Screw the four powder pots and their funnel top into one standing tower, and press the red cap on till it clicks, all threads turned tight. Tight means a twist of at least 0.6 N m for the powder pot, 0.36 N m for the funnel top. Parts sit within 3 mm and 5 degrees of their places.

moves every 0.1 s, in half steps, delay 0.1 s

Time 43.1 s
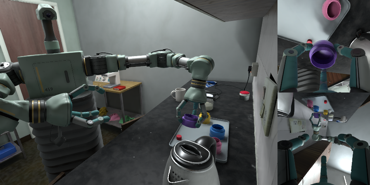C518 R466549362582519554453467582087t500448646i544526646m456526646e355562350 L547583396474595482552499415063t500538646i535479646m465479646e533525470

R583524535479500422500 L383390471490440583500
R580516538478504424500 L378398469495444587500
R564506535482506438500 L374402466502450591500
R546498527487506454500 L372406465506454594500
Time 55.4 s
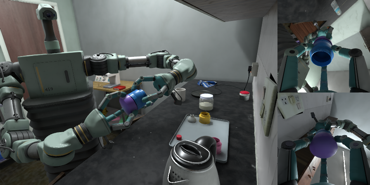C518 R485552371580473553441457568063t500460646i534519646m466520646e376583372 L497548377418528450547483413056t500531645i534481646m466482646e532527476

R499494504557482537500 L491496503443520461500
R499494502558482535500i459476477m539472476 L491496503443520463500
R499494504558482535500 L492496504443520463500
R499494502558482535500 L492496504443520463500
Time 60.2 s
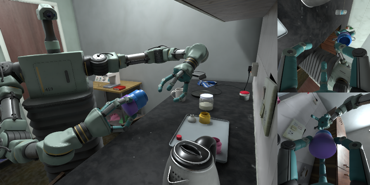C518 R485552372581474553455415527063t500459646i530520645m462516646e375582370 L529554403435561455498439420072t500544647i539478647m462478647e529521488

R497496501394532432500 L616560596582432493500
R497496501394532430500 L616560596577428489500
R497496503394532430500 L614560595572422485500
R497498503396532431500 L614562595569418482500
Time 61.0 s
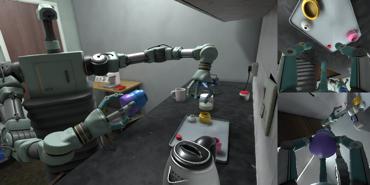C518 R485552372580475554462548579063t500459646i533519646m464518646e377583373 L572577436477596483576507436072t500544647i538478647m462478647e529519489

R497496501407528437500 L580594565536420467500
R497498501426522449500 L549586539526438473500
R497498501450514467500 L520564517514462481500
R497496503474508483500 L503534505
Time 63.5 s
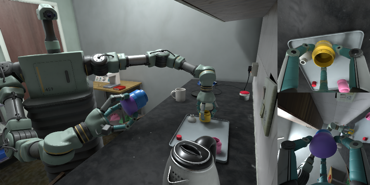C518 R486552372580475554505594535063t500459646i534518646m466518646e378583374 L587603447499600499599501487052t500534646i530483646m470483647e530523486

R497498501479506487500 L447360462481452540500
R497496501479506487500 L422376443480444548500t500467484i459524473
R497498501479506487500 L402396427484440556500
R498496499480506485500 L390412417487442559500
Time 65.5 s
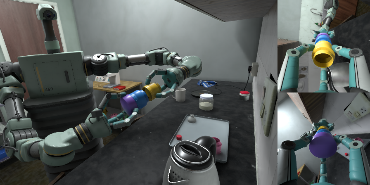C518 R486552371580476554536592488063t500459646i534518646m466518646e379583374 L509545387419524446476570567052t500532645i530482646m470483646e530523484

hold
L487500494m542523472
L478502489497498501500
L475504488
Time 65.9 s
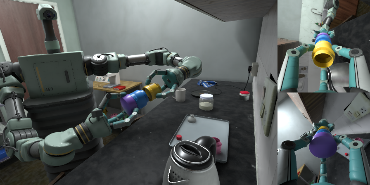C518 R486552371580476554536593488063t500459646i534518646m466518646e379583374 L508546386419524446476570567052t500532645i530482646m470482646e530523484

L478504489
L482502492
R497496503504498501500 L483500493495502496500
R497496503526492517500 L489500496474508481500
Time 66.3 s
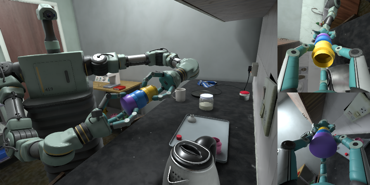C518 R486552371580476554536593488063t500459646i534518646m466518646e379583374 L505547384419523445475570566052t500532645i530482646m471482646e530524483

R497496503552484534500 L492498498448516465500
R497496503582476553500 L494498500420524447500
R496496505598472563500 L494498498402530437500
R496496505608468570500 L494500498392532430500
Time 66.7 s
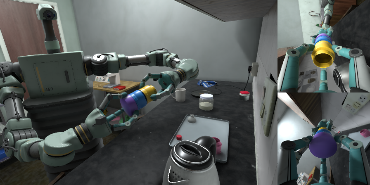C518 R486552371580475554520597515063t500459646i534518646m466519646e379583373 L504547383419523446493588547052t500532645i530482646m470483646e531524483

R496496505612468571500 L494498498389534427500t500468485i458523473
R497494503611466573500 L494498498387534426500
R496494505611466573500e501496498 L496496499387534426500
R497492503611466573500 L494496498389534427500
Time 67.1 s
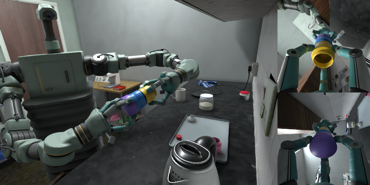C518 R486552371581475553473565571063t500459646i534518646m466519646e377583372 L504547383418523447537591481052t500532645i529482646m470483646e531525482

R499494504612468571500 L494496500389532427500
R497494503612468571500i464477481m540473476 L494496500389534427500
R497494503612468571500 L494498500389534427500
R497492501611466573500 L494496500389534427500i459524473m543522471
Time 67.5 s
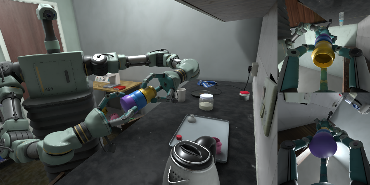C518 R485552371581475552444490582063t500459646i534518646m466519646e376583372 L504547383418523447558535426052t500532645i529482646m470483646e531525481

R499492502611466573500 L494496500389534427500
R499494502613466572500 L494496500387534426500
R499494502610468571500 L493498502391534427500
R499494502599472563500 L493498502401530435500
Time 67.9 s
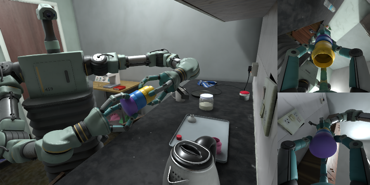C518 R485552371582476552452421539063t500459646i535518646m466519646e374580368 L504547382418525448538456419052t500532645i530482646m470483646e531525481

R499494502583476554500e501488490 L493498502415526443500
R497494501566480542500i463479482m539472476 L494498500434520456500
R499494502550484533500 L494498500450516467500
R499494502538488525500 L496498501464510476500
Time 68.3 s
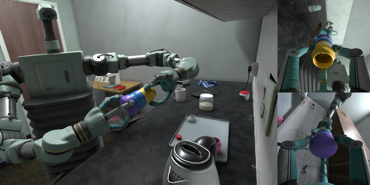C518 R486552371582477552483403485063t500459646i535517646m467519646e373579366 L503547382419525447503412453052t500532645i529482646m470483646e531525481

R499496504530492518500 L495498503471508480500m545520472
R499496504525494514500i460482481m536469476 L493498502476506484500i463527474m547517472
R499496504519496512500 L493498502481506486500i466529475
R499494502516496509500i457485481m533467476 L496498501485504489500i467530475m550515471
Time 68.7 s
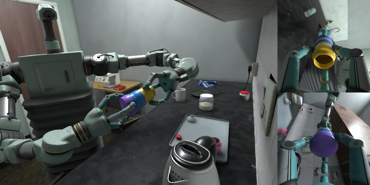C518 R486552371582477553496406465063t500459646i539514646m471521646e372578365 L503547383419525447490405471052t500532645i524478645m465487646e531525482

R499494502512496508500 L496498501488504490500
Ri456487481m532466476 Li467531475m551513471
R497496503498500499500i455487481m531465476 L497496501500500500500
Li468532474
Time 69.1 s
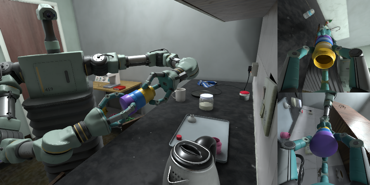C518 R486552371581478553501408460063t500459646i539514646m471521646e372577364 L503546383419525447486404477052t500532645i524479646m465486646e531525481

hold
R497498501504500501500 Lm550513471
Ri456487481m531465476
Lt500475490i470523482m542514478
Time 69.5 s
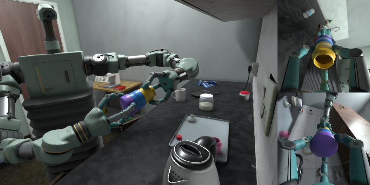C518 R486552371581477553499407463063t500459646i538516646m470520646e372577365 L503546383419524447488404474052t500532645i526480646m467485646e531525481

L497496503499500497500t500491497i490510496m515505496
Ri456487480m531464475 Lt500501500i501500500m499500500
L497496503500500500500t500502500i502500500m499498500
L497496503t500503500i504500500m499497500
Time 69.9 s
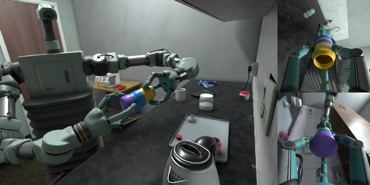C518 R486552371581477554499408462063t500459646i534519646m466518646e372577365 L503546382419525447488404474055t500534646i525477646m463486647e531525482

Ri462483482m537468475 L500496506t500504500i505501500m499496500
Ri468479483m542472475 L506494508t500510500i512498500m495494500
Ri473476485m546475476 L521488519t500511500i512498500m496494500
R497498503498502499500i475474485m548478476 L541486528504498499500t500503501i507502500m502498500
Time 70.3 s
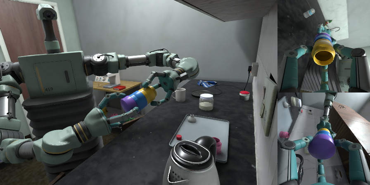C518 R486552371581477553499408461064t500459646i524524644m456511646e372577365 L504546383419525447488404474065t500539646i531475646m463482646e531524482

R497496503486504491500i476473485 L574494536534490498500t500497501i501504501
R496496505469508479500 L602512535570478497500i497505500m504501500
R497494503443516463500i473473483m548477474 L617536523596464495500i497503500m502500500
R497496503420522447500 L616560506607454494500
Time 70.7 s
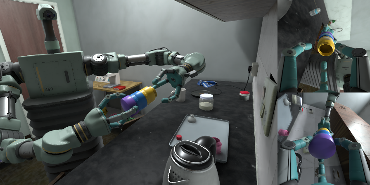C518 R486552371582477553492404472063t500459646i528521646m459514646e373578365 L518547389423538449490414450068t500541647i537478646m464480647e531524481

R495496503405528436500 L613576494607442492500
R495496503400530432500 L614582490607430488500
R495496503396530431500 L614584490602420482500
R496494505394530430500i469475482m544475474 L612584490595414478500
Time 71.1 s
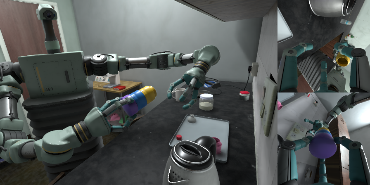C518 R486552371582476553456415530063t500459646i531520646m463516646e374580368 L540562389442572461514462409066t500541647i536479646m464480647e533530467

R496496505394530430500 L611586489587408471500
R496496505396532431500 L608592491578402466500
R496496505396532431500 L597600491570398459500
R496496505399532434500 L583608491558398456500
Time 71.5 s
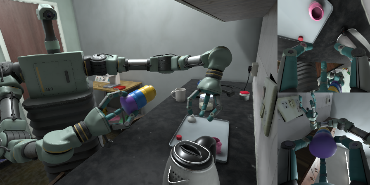C518 R485552371581476553442465573063t500459646i533519646m464517646e375581370 L559576388468592478556500417066t500541647i536479646m464480647e533531455

R497496503415526445500 L555598492543418459500
R497496503438518459500 L528578497527442469500
R497496503464510476500 L506546500512468481500
hold
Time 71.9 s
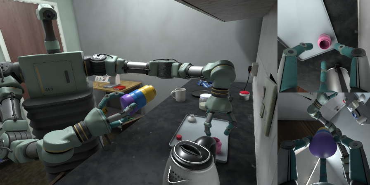C518 R485552372582476553454528584063t500459646i533518646m465518646e375583371 L572594387496600498591503458066t500541647i536479646m464480647e531536445

hold
Rt499537485i466475482m542475475 L497496501
hold
hold
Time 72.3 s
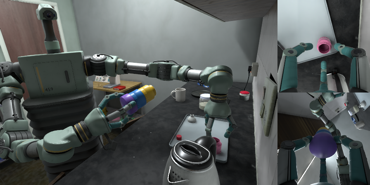C518 R485551372581475553457536583063t500459646i534518646m465518646e376583372 L572597387500600500593500464066t500541647i536479646m464480647e531538445

L496508499
L496524499
Ri464477481m540473475 L496548501
L496562501
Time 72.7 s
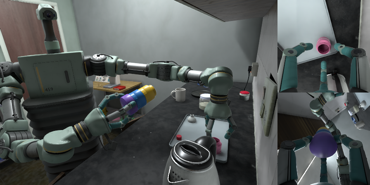C518 R485552372581475553457536583063t500459646i535517647m467519646e376583371 L572599386500600500593500464066t500541647i536479646m464480647e530539445

L496560501
L496544501t500496500i497502500m504502500
L497522503t500495500i496503500
R495496503i463478481m539472475 L495506503500498500500t500495500m504502500
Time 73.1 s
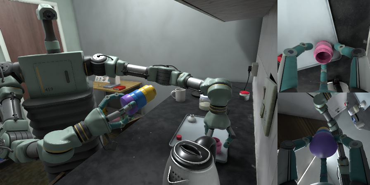C518 R486552372581475553457536583063t500459646i535517647m467519646e376583371 L572609386500600500593500464065t500540647i535479646m465480647e529544443

L495498503500496500500t500495500i496502500m504502500
Lt500495500i496502500m504503500
L497496501501496498500t500495500i496502500m504503500
R497496501498500499500 L497492501t500495500i496502500m504502500
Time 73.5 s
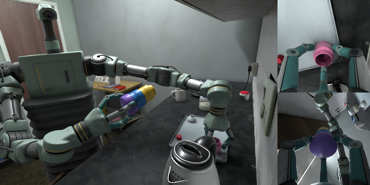C518 R485551372581475553457536583063t500459646i535518647m467519646e376583371 L572611386500600500594500465054t500534647i531482646m470482647e529544443

R497496501492502493500 L495472503t500499500i500501500m501500500
R497496501481506488500 L488442505500498500500t500486495i484510494m517510493
R497496503466512476500e512502510 L470396509t500474488i469518483m532519482
R497496503452516468500 L449362515499498502500t500465481i459523472m541525471
